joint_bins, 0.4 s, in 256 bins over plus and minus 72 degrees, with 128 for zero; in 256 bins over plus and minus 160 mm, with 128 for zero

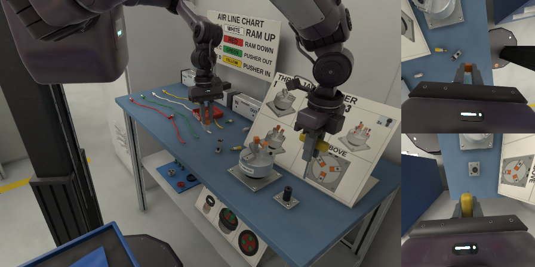R joints 112 25 -138 80 -55 25 -157, 573 -217 216, 0 0 -100, 85 53 0, 17. L joints 78 48 -103 120 -63 -17 -100, 367 119 138, 5 -18 -98, -97 -24 0, 15. Torso joints 894. Base. Camera 270 -707 581, 8 85 -51, 100 -9 0

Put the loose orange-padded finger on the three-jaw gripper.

128 128 128 128 128 128 128 0 132 99 135 112 113 124 214 1 128 128 128 128
